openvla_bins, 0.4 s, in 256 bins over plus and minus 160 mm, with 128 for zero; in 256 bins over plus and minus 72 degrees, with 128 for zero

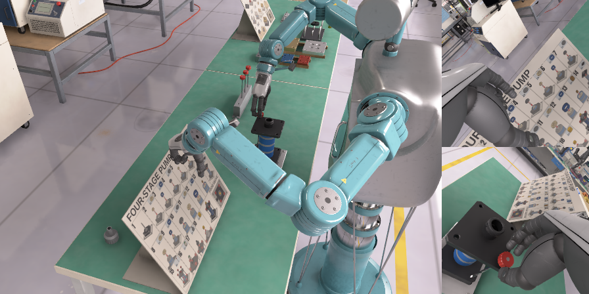R 143 -132 1443, 0 79 62, -45 55 -70, 30, tips 15 25 124, 24 69 125, 7 69 125. L -84 50 1032, 8 71 70, 79 38 -48, 44, tips 15 -6 124, 15 -87 125, 6 -44 74. Base. Camera 1783, 0 -79 -62

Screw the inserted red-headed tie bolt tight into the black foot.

127 128 129 128 80 90 79 128 128 128 128 128 128 128 128 128 128 128 128 128 128 128 117 128 128 128 128 128 128 128 128 128 128 128 128
